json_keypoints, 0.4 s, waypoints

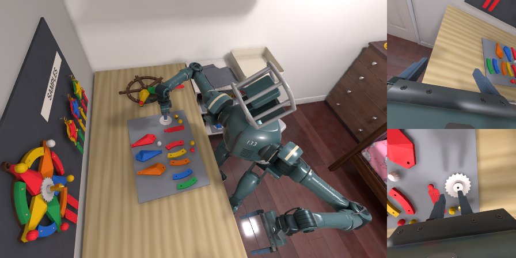R 227 -465 83, -1 1 -100, -45 -89 -1, 30. L 413 294 214, 63 -45 -64, -49 -86 12, 110. Base. Camera 699 227 1077, -43 -41 -81, -73 68 5
{"right": {"points": [227.9, -466.6, 202.7, 238.5, -442.8, 82.9, 215.8, -487.7, 82.5]}, "left": {"points": [338.1, 347.2, 290.4, 381.4, 237.6, 221.7, 444.9, 349.9, 205.5]}, "base": [0.0, 0.0, 0.000]}

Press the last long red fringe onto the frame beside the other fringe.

{"right": {"points": [269.8, -418.5, 189.4, 280.3, -394.6, 69.6, 257.6, -439.5, 69.2]}, "left": {"points": [338.2, 347.3, 290.1, 381.4, 237.6, 221.4, 444.9, 349.9, 205.1]}, "base": [-0.1, 0.1, 0.000]}
